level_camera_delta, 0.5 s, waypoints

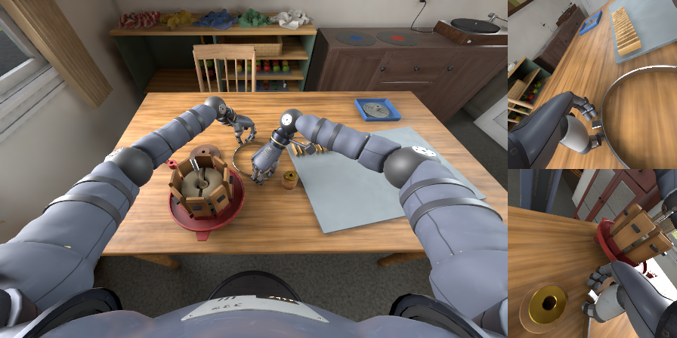R 43 554 372, 0 100 1, -79 1 -62, 32, tips 15 23 125, 24 70 126, 6 70 126, -10 40 66, -21 39 60. L -35 554 568, 0 100 0, -79 0 -61, 32, tips 15 -23 124, 23 -70 125, 6 -70 125, -10 -40 66, -21 -39 60. Base. Camera 570, 0 80 60, 100 0 0

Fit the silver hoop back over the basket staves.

R500500500500500500478t500512500i500488500m500488500l501500499 L500500500500500500484t500491500i500506500m500510500r500500499l500500500
